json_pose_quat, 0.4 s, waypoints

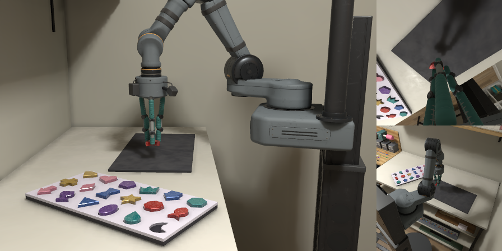R 473 93 898, 0 0 -100, 32 -95 0, 25. Base. Camera 26 1242 1197, 27 -94 -20, -96 -28 0
{"arm": {"position": [0.473, 0.093, 0.898], "rotation": [0.002, 0.986, 0.164, -0.002], "gripper": 0.025}, "base": [0.000, 0.000, 0.000]}

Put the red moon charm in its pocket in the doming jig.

{"arm": {"position": [0.417, 0.239, 0.898], "rotation": [0.001, 0.926, 0.377, -0.002], "gripper": 0.016}}
